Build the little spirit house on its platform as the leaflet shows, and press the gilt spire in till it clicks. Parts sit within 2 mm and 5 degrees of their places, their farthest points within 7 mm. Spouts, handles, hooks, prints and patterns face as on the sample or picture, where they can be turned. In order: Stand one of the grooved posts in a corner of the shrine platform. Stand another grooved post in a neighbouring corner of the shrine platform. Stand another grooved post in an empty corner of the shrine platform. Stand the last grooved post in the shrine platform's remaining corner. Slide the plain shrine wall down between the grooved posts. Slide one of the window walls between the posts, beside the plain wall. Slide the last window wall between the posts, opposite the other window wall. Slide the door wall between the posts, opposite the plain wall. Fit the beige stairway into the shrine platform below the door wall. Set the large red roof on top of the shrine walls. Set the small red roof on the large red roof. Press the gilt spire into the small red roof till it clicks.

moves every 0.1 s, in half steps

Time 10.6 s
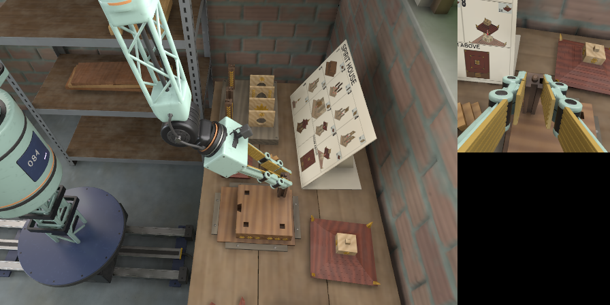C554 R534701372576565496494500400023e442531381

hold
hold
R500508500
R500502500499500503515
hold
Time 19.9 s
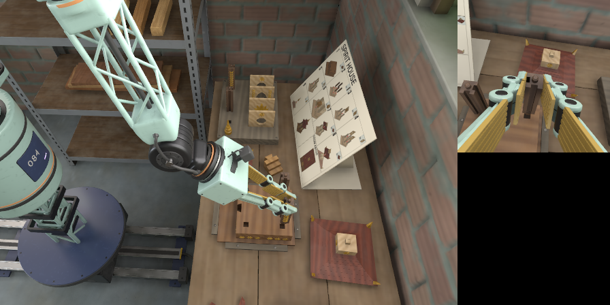C554 R532689346575566495493500400023e430522365

R500524500
R500530500
R498528501
R500522500
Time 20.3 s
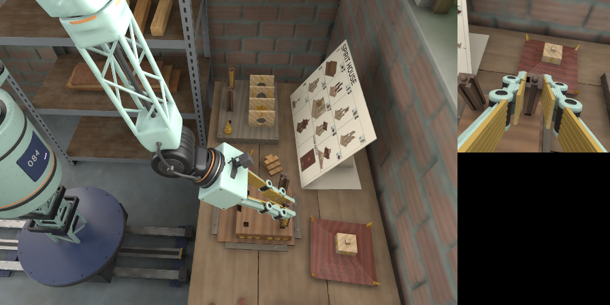C554 R532695346575566495493500400023e433526363

R500516500
R498514501
R500512500
R500512500
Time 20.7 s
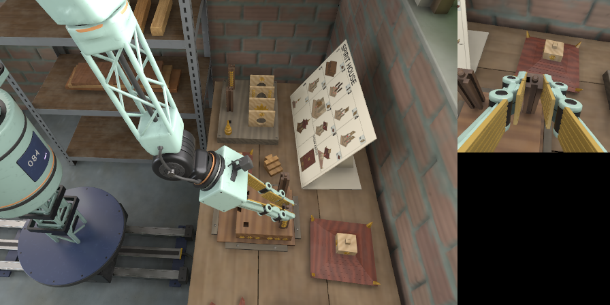C554 R532698346575566495493500400023e435529363

R500514500
R500518500
R500520500
R500522500
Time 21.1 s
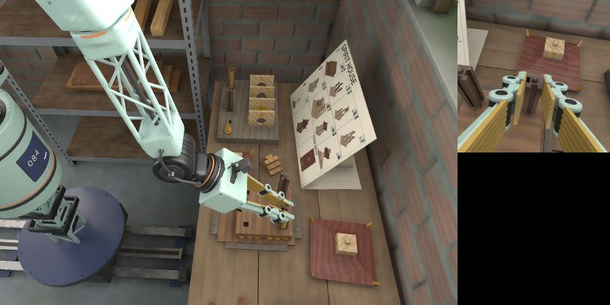C554 R532700346575566495493500400023e437531362

R500522500
hold
R500514500501500502500
hold
hold
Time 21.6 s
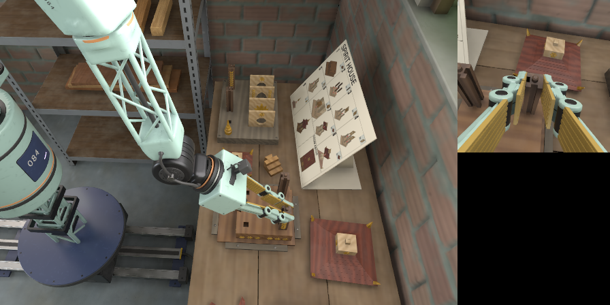C554 R532701346576565495494500400023e438532362

R500508500
R500504500501500502515
R500502500
hold
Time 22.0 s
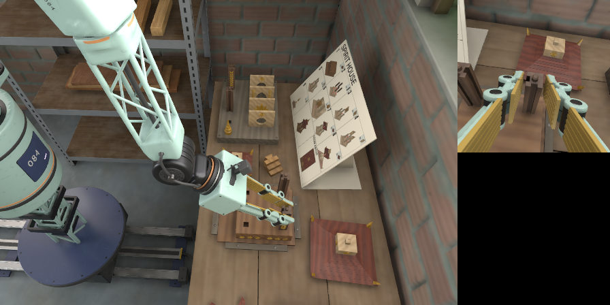C554 R532701346575565495494500400033e437532362

hold
hold
hold
R492484502
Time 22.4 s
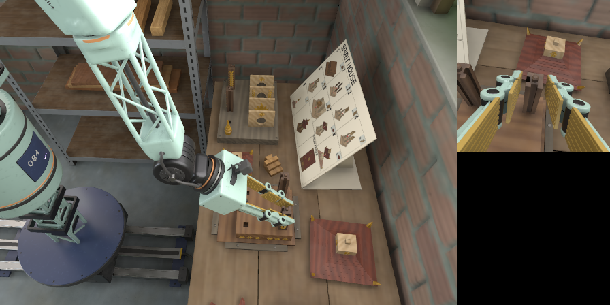C554 R532701346575566495494500400038e437532362

R483464502
R474440503
R473428505
R473430530
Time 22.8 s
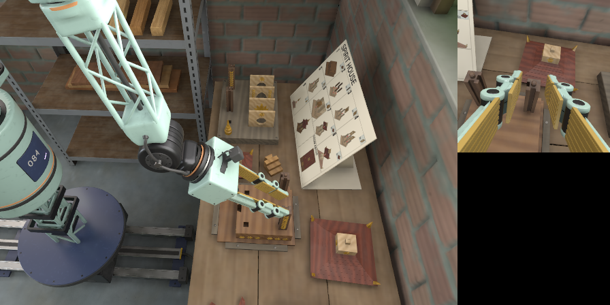C554 R527688347575565495493500400038e429522364

R478442560
R478466587
R475484602
R474492607
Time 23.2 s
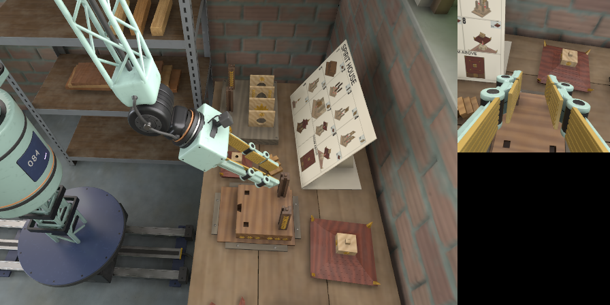C554 R521681367575566495493500400038e424512377

R472496608
R472498608
R473498610
R474498607
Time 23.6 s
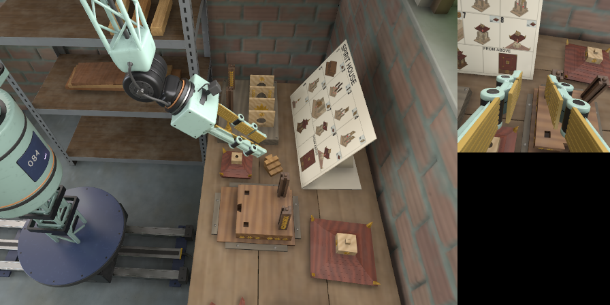C554 R515680390575566494493500400038e424509395

R473500605
R471502606
R474500607
R474502607
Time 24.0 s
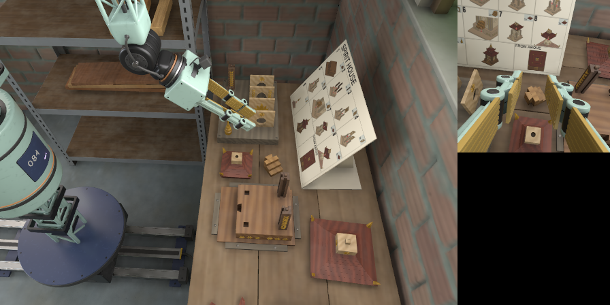C554 R509680413575566494493500400038e423508413

R473502605
R473502605
R471502606
R472504608
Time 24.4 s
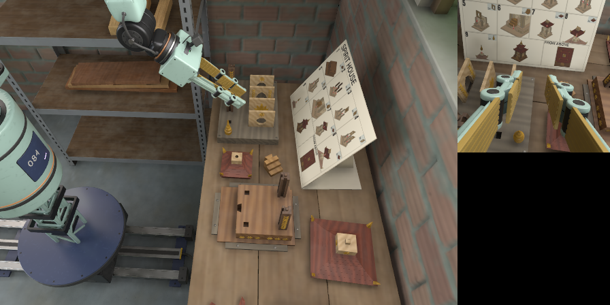C554 R503680436575566494493500400038e420508433

R473504605
R474506607
R473508605
R471508606
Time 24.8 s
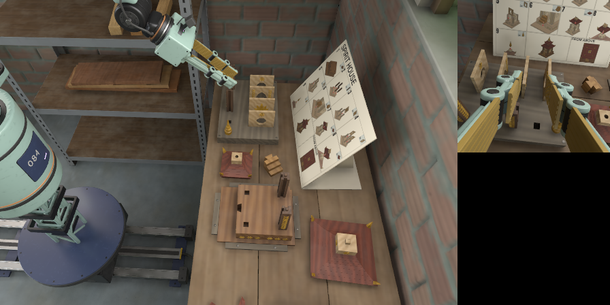C554 R497681456575566494493500400038e415509452

R473510605
R474514607
R474518605
R478522598
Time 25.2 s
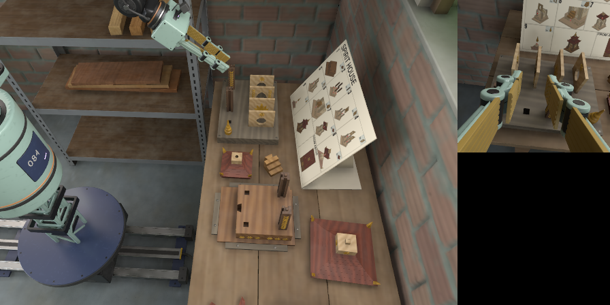C554 R491684479575566494493500400038e408513471

R482528589
R495532566
R504530541
R508522519
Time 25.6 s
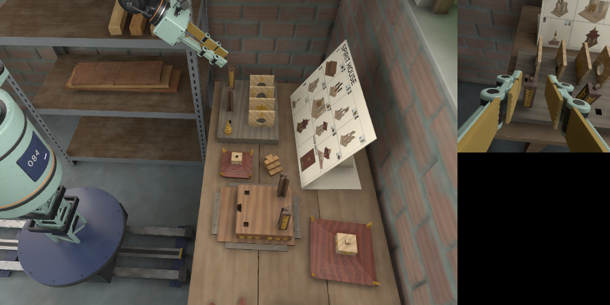C554 R490691495575566494493499400038e407520484

R506512506
R504504498
R504502498
hold
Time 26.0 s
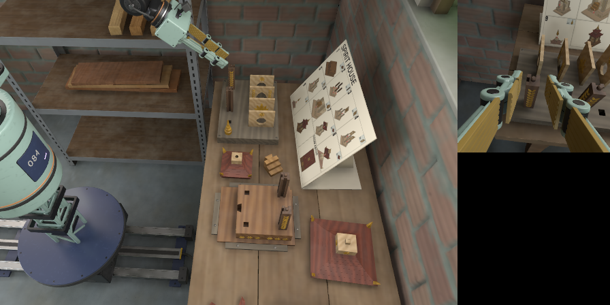C554 R490692495575566495493500400038e408521484

hold
R507510501
R513522500
R520532499
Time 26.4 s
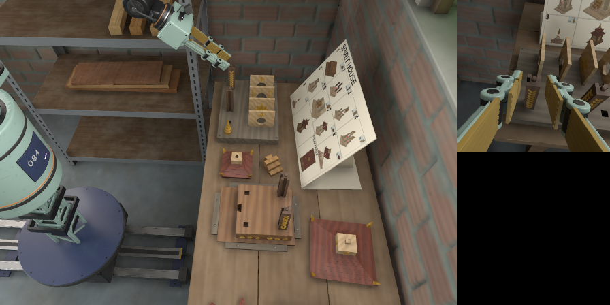C554 R492696495575566495493500400038e410523484

R521534498
R521534498
R520530499
R515522499
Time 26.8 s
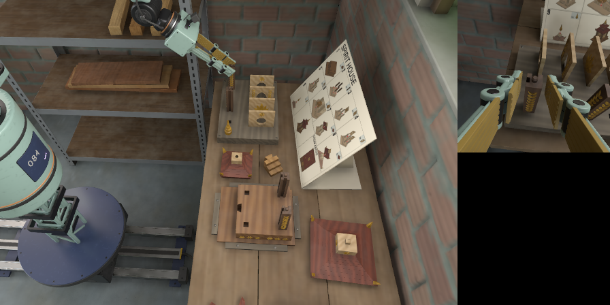C554 R497703494575566495493500400038e416530486

R511516499
R504508500
hold
hold
R500500500500500500462
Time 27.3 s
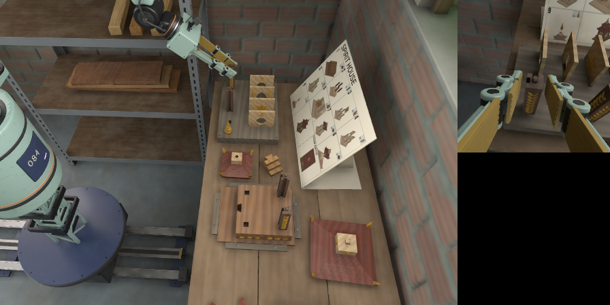C554 R498704494575566495493500400038e418532486

hold
hold
hold
hold
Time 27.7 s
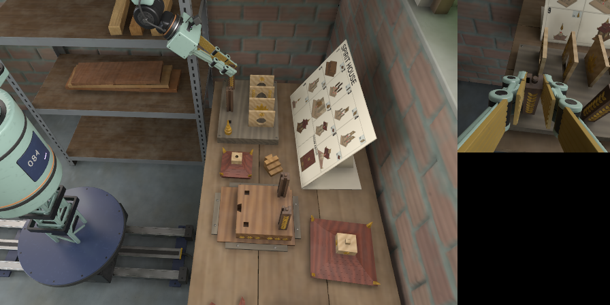C554 R498704494575566495493500400023e418532486

hold
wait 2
R500486500
R497470499
R493456495
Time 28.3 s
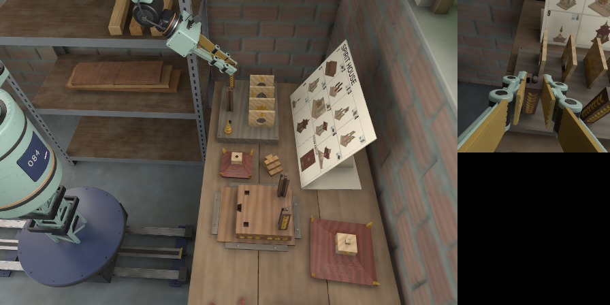C554 R498701494575566495493500400023e416529485

R485452485499498503500
R465456464497494506500
R446460443493490508500
R435472426493490508500
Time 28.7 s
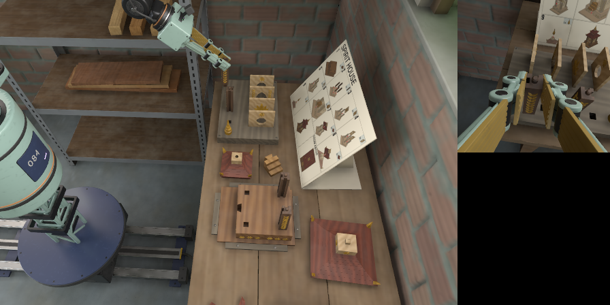C554 R492692489574568497497498400023e410518476

R437484416494492510500
R449492405494494510500
R466494395496496509500
R484494390498500508500
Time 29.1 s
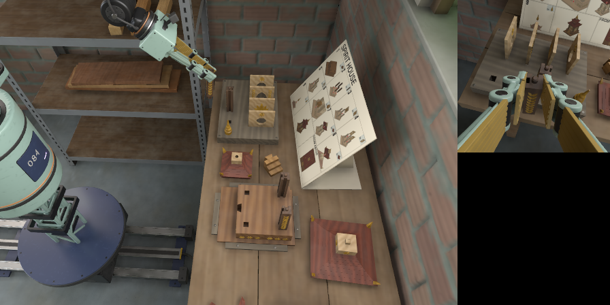C554 R479688467569572499505495400023e410510462

R494494387499502507500
R503494387499504507500
R510494388500506504500
R516494391501506502500
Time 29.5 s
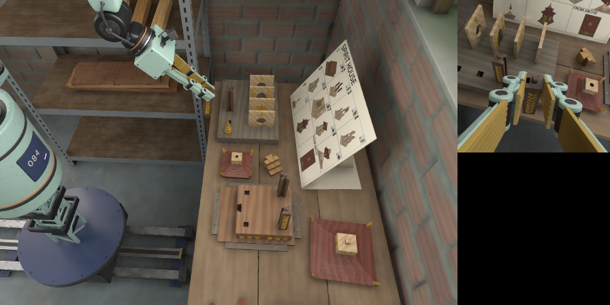C554 R480687443566575499503496400023e415505441

R518496390502506499500
R521496391502506499500
R522496393502508499500
R525494394501508497500
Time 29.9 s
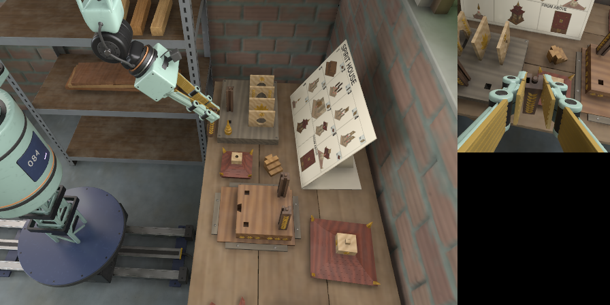C554 R484686420566575498500498400023e419504420

R526494393502506495500
R529496394502506495500
R532496394502506495500
R532496394500506496500
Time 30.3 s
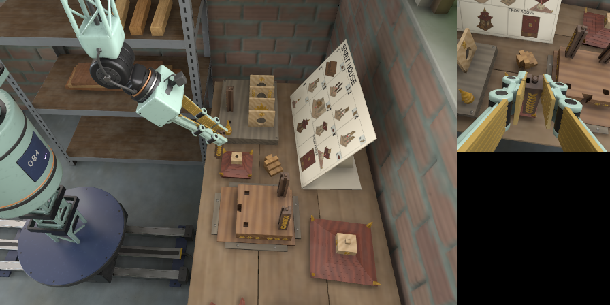C554 R490685397568573498496500400023e420505399

R532496394499506494500
R533494396501504493500
R535496397501504493500
R534496398498502492500
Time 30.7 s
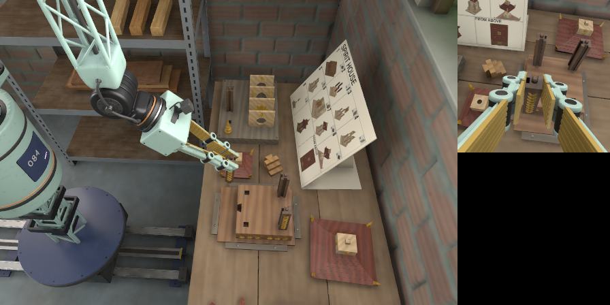C554 R498684374570571497494502400023e420508381

R534500402498502492500
R530502409498502492500
R529508419496500493500
R521514439496500493500
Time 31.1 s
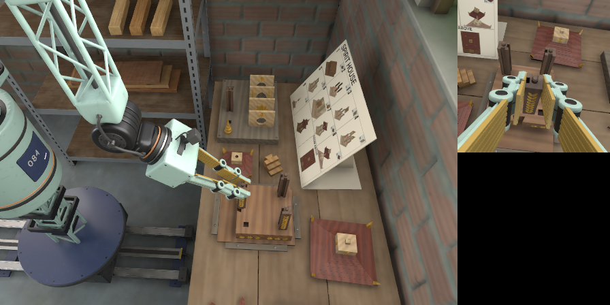C554 R505685354574567496494501400023e420512365

R514518458
R507516478
R503512494
R500506500
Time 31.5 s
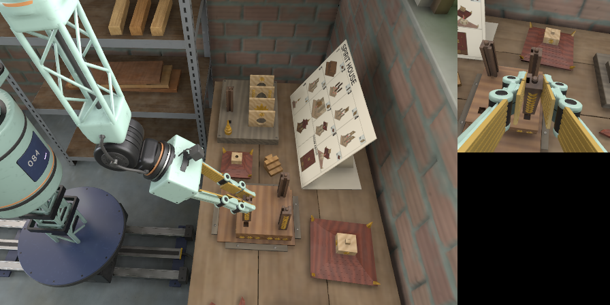C554 R507688348575566496494500400023e423517360

hold
hold
hold
R500514500
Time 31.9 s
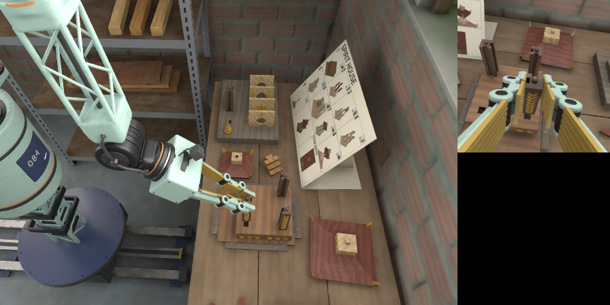C554 R507689348575566495494500400023e423517360

R498526501
R501530502
R500526500
R500522500
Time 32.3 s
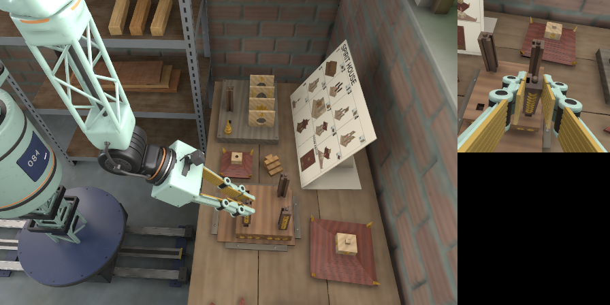C554 R507694348575566495494500400023e427522359

R500516500
R500512500
R500512500
R500514500
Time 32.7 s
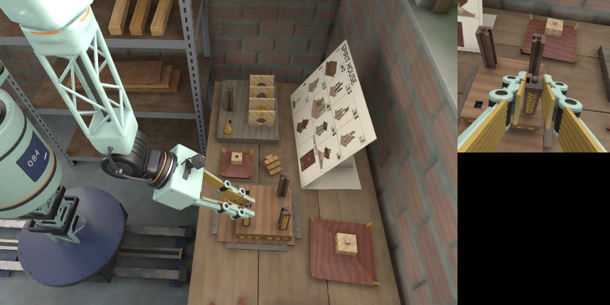C554 R507697348575566495494500400023e429524358

R498514501
R500518500
R500520500
R500522500
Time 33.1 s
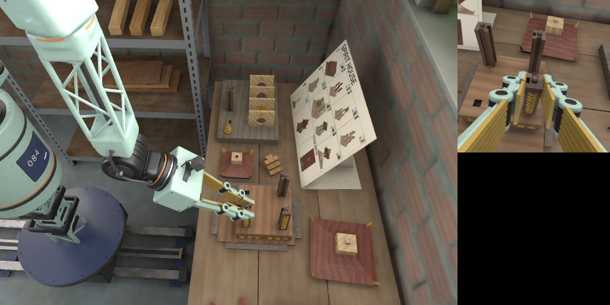C554 R507700348575566495494500400023e431527357

R500520500
R500516500
hold
hold
R500508500
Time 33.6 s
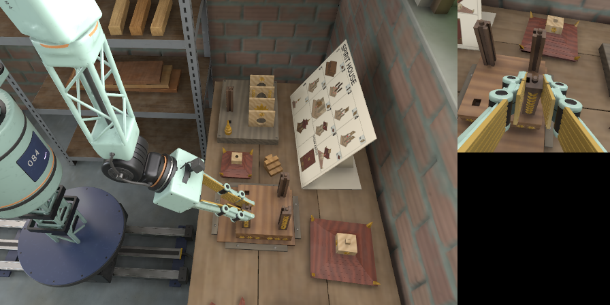C554 R507701348576565495494500400023e432528356

R500504500502500504515
R500502500
hold
hold
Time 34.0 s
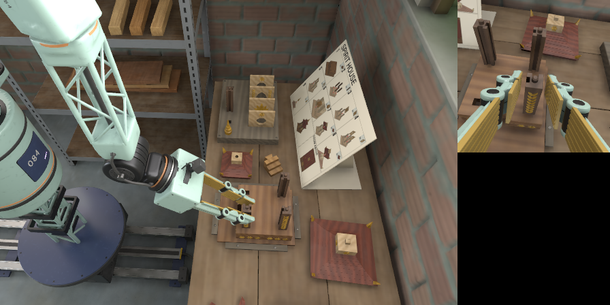C554 R507701348575566496494501400038e432528356

hold
hold
R492484502
R483466502
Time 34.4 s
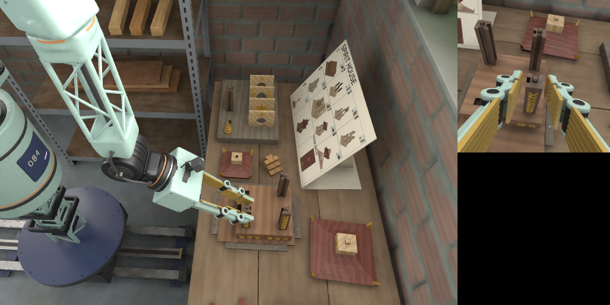C554 R505699348575566496494501400038e431526357

R474444503
R471436509
R474452545
R483478586
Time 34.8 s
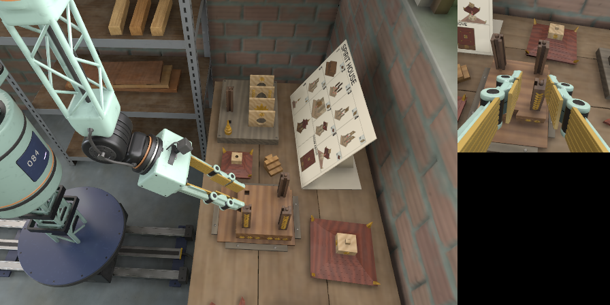C554 R500687355575566496494501400038e422515362

R489498606
R487500607
R487498607
R488500609
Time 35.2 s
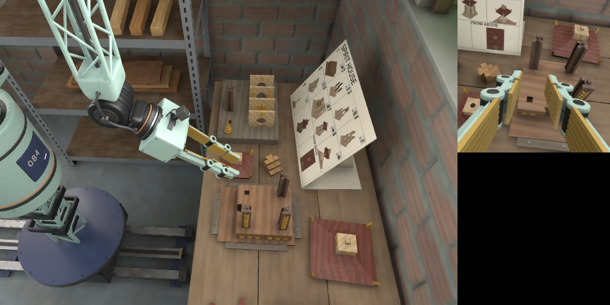C554 R497687378575566495493500400038e426513381

R487502607
R487502607
R486502605
R487500607
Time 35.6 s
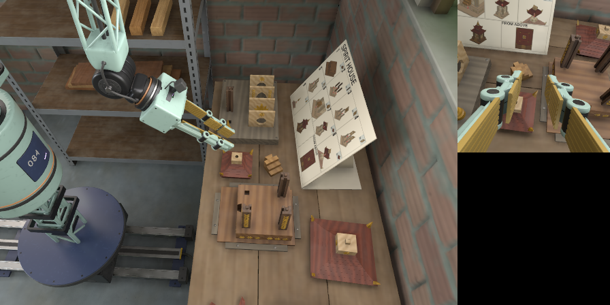C554 R494687398575566495493500400038e429513402

R487500607
R484500606
R484500606
R486500605
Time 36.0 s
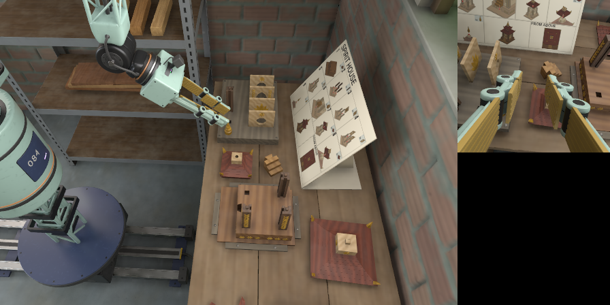C554 R490687424575566495493500400038e427513425

R487500607
R486500605
R486500605
R488500604
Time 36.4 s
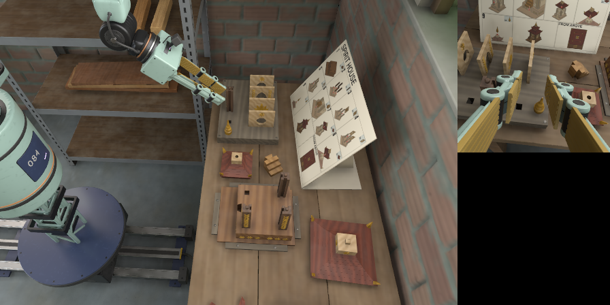C554 R487687447575566495493500400038e421513447

R490504601
R494510590
R505518563
R509524538
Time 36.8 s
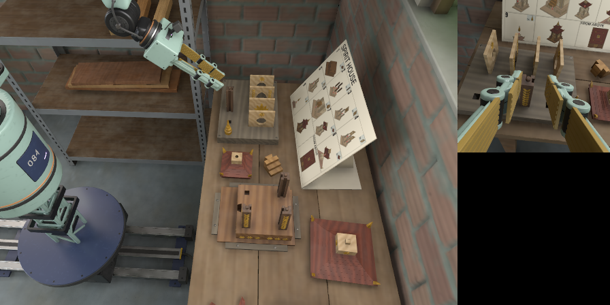C554 R487690464575566494493500400038e416516464

R511520517501498502500
R507512505
hold
hold
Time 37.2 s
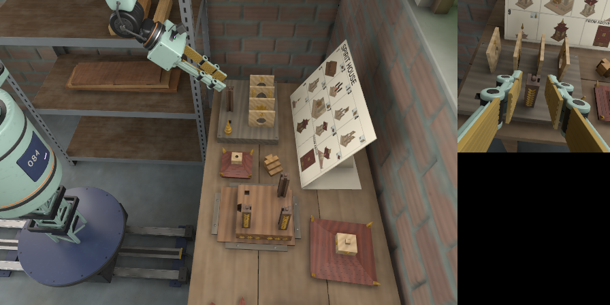C554 R488692465575566495493500400038e418518465

hold
R502500499
hold
hold
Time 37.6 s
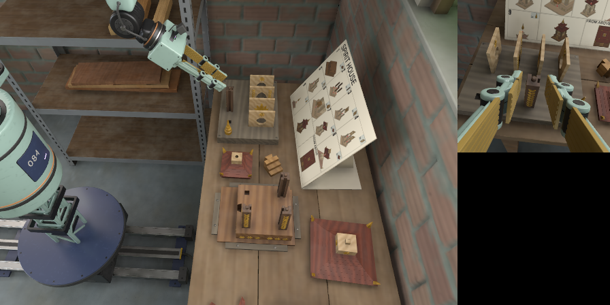C554 R488692465575566495494500400038e418518465

R506510499
R513522500
R522532499
R522536499
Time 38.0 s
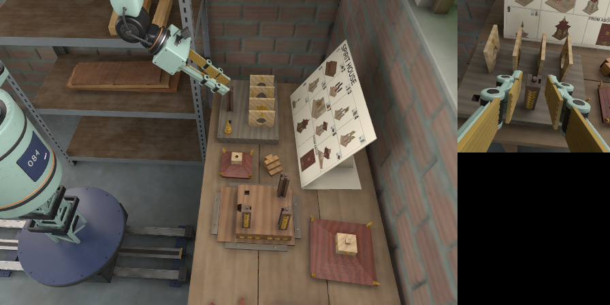C554 R492697465575566495493500400038e422522466

R520534499
R518530499
R515522499
R508516498
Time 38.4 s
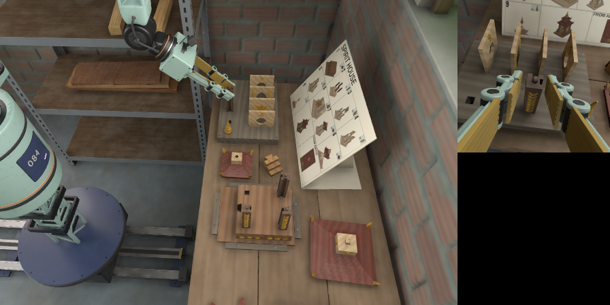C554 R495703465575566495493500400038e428529466

R504508500
hold
R500500500
R500500500500500500462
R500500500
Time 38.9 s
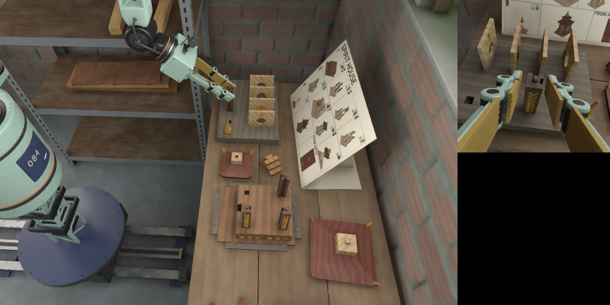C554 R496704465575566495494500400038e429530466

hold
hold
hold
hold
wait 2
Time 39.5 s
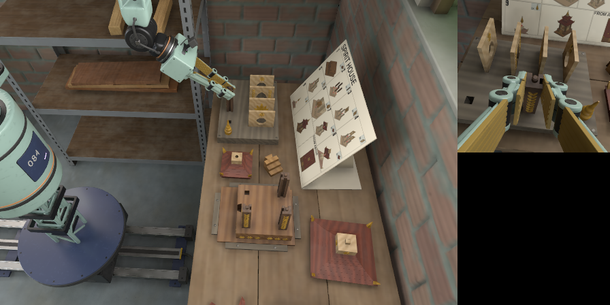C554 R496704465575566495494500400023e429530466

R500484500
R500468500
R500454496
R501448488
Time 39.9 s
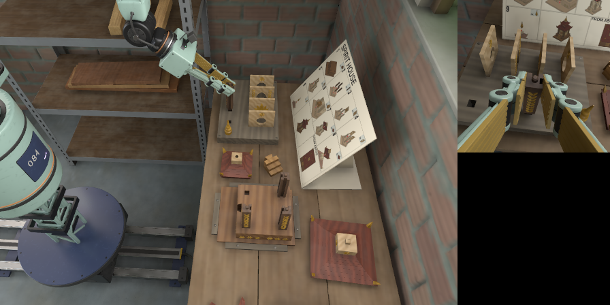C554 R496698464575566495494500400023e425524464

R504432473
R506418456
R508414439
R510418429
